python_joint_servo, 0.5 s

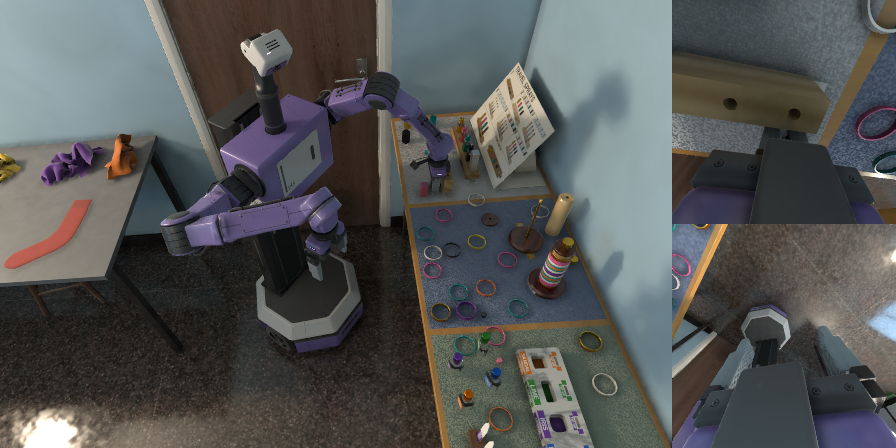R joints 146 55 55 105 -18 -120 82, 450 -270 313, 0 0 -100, 0 -100 0, 94. L joints 131 -9 -28 112 62 -41 -11, 435 375 17, 0 0 -100, 60 -80 0, 14. Torso joints 706. Base. Camera 925 -753 1263, -43 48 -77, 80 59 -9
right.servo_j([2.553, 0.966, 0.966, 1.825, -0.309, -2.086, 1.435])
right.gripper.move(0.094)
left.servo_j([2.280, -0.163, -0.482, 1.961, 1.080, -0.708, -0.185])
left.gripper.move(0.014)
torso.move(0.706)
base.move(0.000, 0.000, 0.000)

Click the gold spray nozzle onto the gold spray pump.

right.servo_j([2.554, 0.964, 0.966, 1.824, -0.308, -2.086, 1.436])
left.servo_j([2.491, -0.209, -0.564, 1.999, 0.961, -0.915, -0.033])
left.gripper.move(0.000)
